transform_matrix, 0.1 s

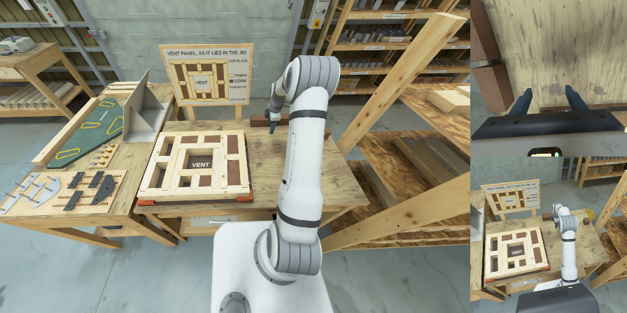R 666 -76 121, 2 0 -100, -100 0 -2, 67. Base. Head -2 52. Camera -1 147 718, 62 -2 -79, -4 -100 0
matrix: 0.004 -1.000 0.023 0.666 -1.000 -0.004 -0.004 -0.076 0.005 -0.023 -1.000 0.121; gripper: 0.067
base: 0.000 0.000 0.000
head: -0.037 0.907

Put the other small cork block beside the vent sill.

matrix: 0.004 -1.000 0.025 0.671 -1.000 -0.004 -0.009 -0.133 0.009 -0.025 -1.000 0.121
head: -0.036 0.905
